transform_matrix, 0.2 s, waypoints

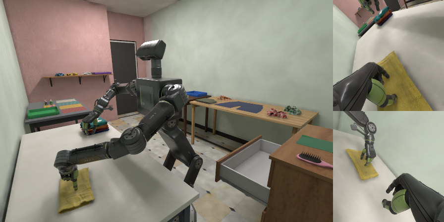R 398 -240 955, 17 6 -98, 90 40 18, 9, tips 15 30 124, 16 64 125, 6 43 74, -10 41 66, -21 39 59. L 541 20 809, 0 1 -100, 8 100 1, 32, tips 15 -14 125, 15 -79 126, 7 -44 75, -10 -41 66, -21 -39 59. Base. Camera 566 848 1370, -56 -78 -27, -81 59 -2
right matrix: -0.406 0.898 0.169 0.398 0.914 0.401 0.063 -0.240 -0.011 0.180 -0.984 0.955; gripper: 0.009; thumb: 0.015 0.030 0.124; index: 0.016 0.064 0.125; middle: 0.006 0.043 0.074; ring: -0.010 0.041 0.066; little: -0.021 0.039 0.059
left matrix: -0.997 0.081 0.003 0.541 0.081 0.997 0.005 0.020 -0.003 0.006 -1.000 0.809; gripper: 0.032; thumb: 0.015 -0.014 0.125; index: 0.015 -0.079 0.126; middle: 0.007 -0.044 0.075; ring: -0.010 -0.041 0.066; little: -0.021 -0.039 0.059
base: 0.000 0.000 0.000

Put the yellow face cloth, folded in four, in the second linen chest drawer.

right matrix: -0.406 0.898 0.169 0.398 0.914 0.401 0.063 -0.240 -0.012 0.180 -0.984 0.955
left matrix: -0.997 0.081 0.004 0.542 0.081 0.997 0.005 0.021 -0.004 0.005 -1.000 0.797; ring: -0.010 -0.041 0.065; little: -0.021 -0.039 0.060
